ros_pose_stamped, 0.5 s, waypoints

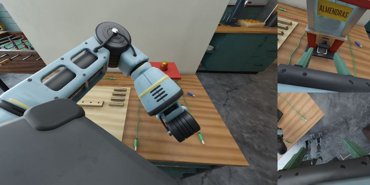R 378 -281 405, -1 1 -100, 0 -100 -1, 110. L 484 101 125, 70 43 -58, 52 -85 0, 60. Base. Head 32 45. Camera 154 43 520, 60 37 -71, 53 -85 0
right_pose: {position: {x: 0.3783, y: -0.2805, z: 0.4055}, orientation: {x: -1.000, y: -0.002, z: 0.005, w: 0.003}}
right_gripper: {position: 0.1100}
left_pose: {position: {x: 0.4836, y: 0.1006, z: 0.1255}, orientation: {x: -0.855, y: -0.240, z: -0.443, w: 0.126}}
left_gripper: {position: 0.0599}
base: {forward: 0.0000, left: 0.0000, turn_left: 0.000}
head: {pan: 0.560, tilt: 0.789}

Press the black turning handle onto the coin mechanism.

right_pose: {position: {x: 0.3784, y: -0.2806, z: 0.4054}, orientation: {x: -1.000, y: -0.002, z: 0.004, w: 0.003}}
left_pose: {position: {x: 0.4507, y: 0.0810, z: 0.1525}, orientation: {x: -0.854, y: -0.241, z: -0.443, w: 0.127}}
base: {forward: 0.0001, left: 0.0001, turn_left: 0.000}
